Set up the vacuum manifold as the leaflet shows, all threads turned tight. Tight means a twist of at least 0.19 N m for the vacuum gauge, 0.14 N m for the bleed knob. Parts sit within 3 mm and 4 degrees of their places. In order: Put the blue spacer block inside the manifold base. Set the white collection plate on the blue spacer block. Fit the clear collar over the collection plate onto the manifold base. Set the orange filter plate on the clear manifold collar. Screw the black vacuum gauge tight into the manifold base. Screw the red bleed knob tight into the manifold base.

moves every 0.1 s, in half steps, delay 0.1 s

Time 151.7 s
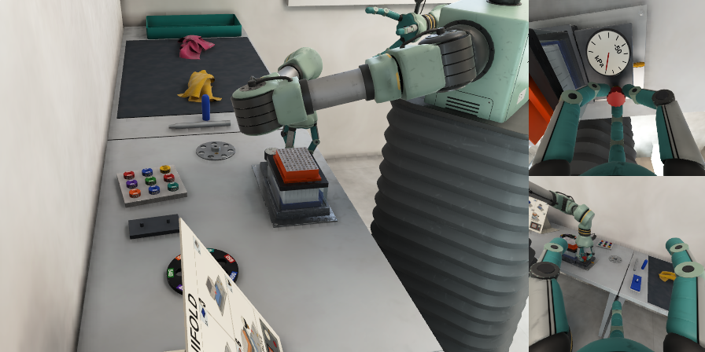C530 R592600634412507453457530585142t500418647i571541647m429541647e686645634 L528659556498600499444500583022t500518646i517490646m483491646e504600491

L500500498500520500500
L500500498500528500500
L500500498500530500500
L500502498500530500500
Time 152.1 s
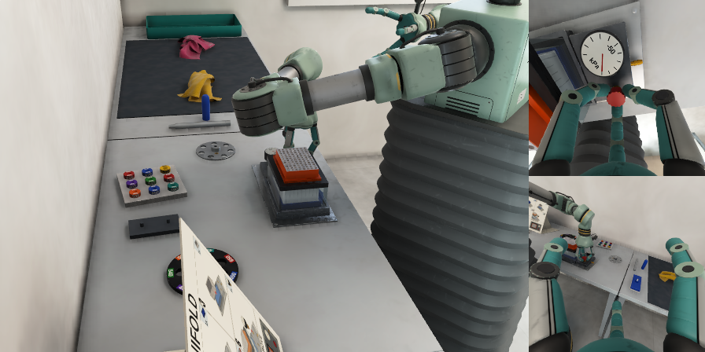C530 R592600634412507453457530585142t500418647i571541647m429541647e686645634 L528659556498600499454500589022t500518646i516490646m483491646e504600491

L500502498500530500500
L500502498500530500500
L500502498500528500500
L500502498500520500500
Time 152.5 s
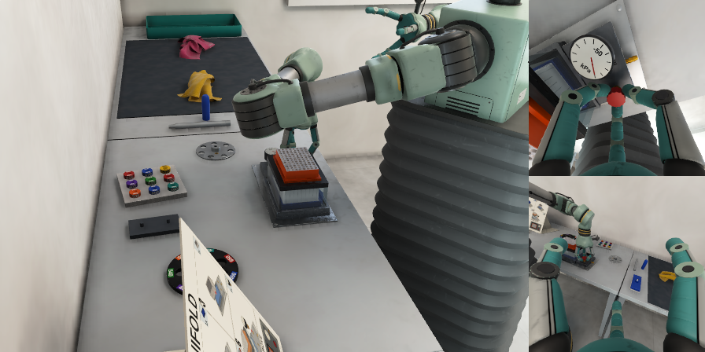C530 R592600634412507453457530585142t500418647i571541647m429541647e686645634 L528659556498600499471500596022t500518646i516490646m482491646e504601490

hold
hold
hold
L500498498i483512490
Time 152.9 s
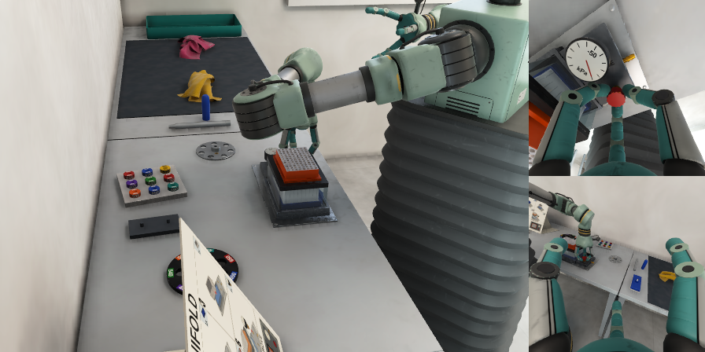C530 R592600634412507453457530585142t500418647i571541647m429541647e686645634 L528659556498600499477500597022t500518646i516490646m482491646e505601490

hold
hold
hold
L500498498
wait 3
L500500498500494500500t500491496i487508493m514506494
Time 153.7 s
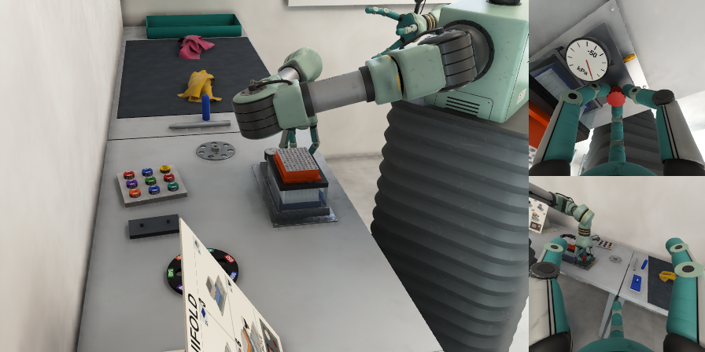C530 R592600634412507453457530585142t500418647i571541647m429541647e686645634 L529659556498600499477500597022t500518646i517490646m483491646e505601490

L500502498500490500500t500497499i496502499m504502499
L500502498500490502500t500501500i501500500m499500500
L500498498t500502500i502499500m498499500
L500482498t500503500i502498500m497499500
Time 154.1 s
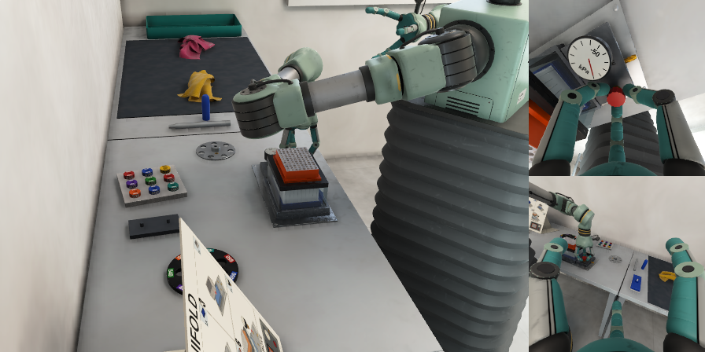C530 R592600634412507453457530585142t500418647i571541647m429541647e686645634 L528659556498600499472500596025t500519646i518490646m481490646e504601490

L500462498t500505500i503498500m497498500
L500448498t500505500i503498500m496498500
L503448497t500504500i503498500m498498500
L503464497i502499500m499499500
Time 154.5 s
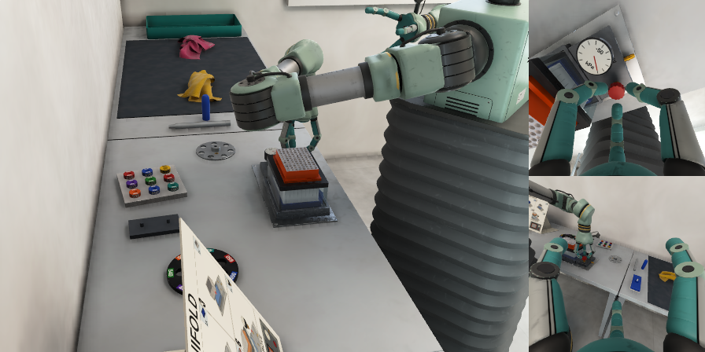C530 R592600634412507453457530585142t500418647i571541647m429541647e686645634 L528653556498600499472500596034t500525646i521488646m478488646e503597491

hold
hold
hold
L502498499503450497500t500497500i497502500m503502500
